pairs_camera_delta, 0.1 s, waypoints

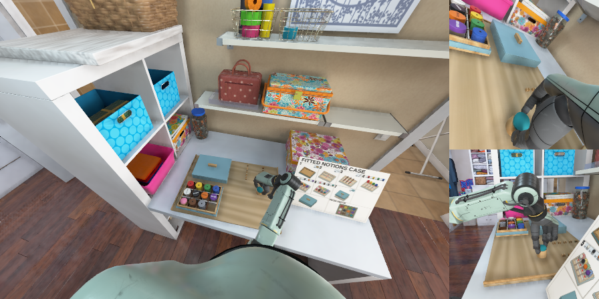R 216 242 914, 0 70 72, -55 -60 58, 21, tips 19 28 149, 20 84 150, 7 52 89, -13 49 80. Base. Head 33 46. Camera 878, 0 -70 -72

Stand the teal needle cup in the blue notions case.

position x=+0 y=+0 z=+0 rotation rx=+0.0 ry=+0.5 rz=+0.2 grip=-5 thumb thumb_x=+0 thumb_y=+4 thumb_z=+0 index index_x=+0 index_y=-5 index_z=+0 middle middle_x=+0 middle_y=+0 middle_z=+0 ring ring_x=+0 ring_y=+0 ring_z=-2 | base forward=+0 left=+0 turn_left=+0.0 | head pan=+0.1 tilt=+0.4
